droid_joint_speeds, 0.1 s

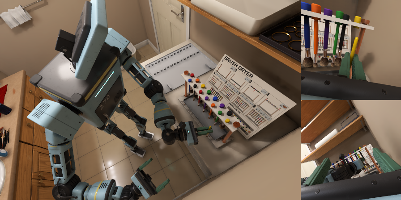R joints 29 50 -28 95 7 46 -111, 506 -249 222, 51 73 45, 86 -41 -31, 99. L joints 68 -11 -63 54 -51 -86 -90, 664 30 179, 85 52 0, 52 -85 -1, 7. Torso joints 475. Base. Camera 632 -273 906, -38 42 -82, 89 41 -20

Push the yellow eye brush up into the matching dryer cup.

[0.00, 0.00, 0.00, 0.00, 0.00, 0.00, 0.00, 0.10, 0.07, 0.00, 0.04, -0.16, 0.03, 0.12, 0.07, 1.00, 0.000, 0.000, 0.000, 0.00]
